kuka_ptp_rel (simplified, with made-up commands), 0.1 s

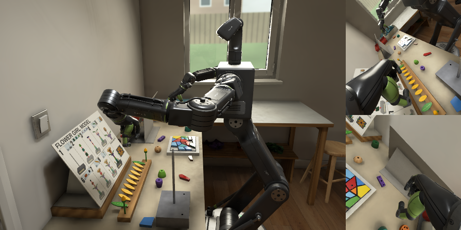R joints 38 85 -49 130 61 -51 33, 396 -297 966, 1 0 -100, 95 32 1, 21, tips 16 21 107, 17 72 108, 6 43 74, -10 40 66, -22 39 60. L joints 69 78 -60 78 121 -100 -90, 390 453 1042, 1 0 -100, 6 100 0, 31, tips 16 -15 107, 16 -79 108, 7 -43 74, -10 -41 66, -22 -39 59. Torso joints 460. Base. Camera 33 1257 1438, 22 -92 -31, -97 -23 -2

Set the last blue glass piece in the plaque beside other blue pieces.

R: PTP_REL {A1 -0.01, A2 0.13, A3 0.01, A4 0.22, A5 -0.10, A6 0.01, A7 0.18}
R: GRIP(21.6)
L: PTP_REL {A1 -1.57, A2 2.99, A3 0.11, A4 -0.86, A5 0.97, A6 0.27, A7 -2.07}
L: GRIP(31.0)
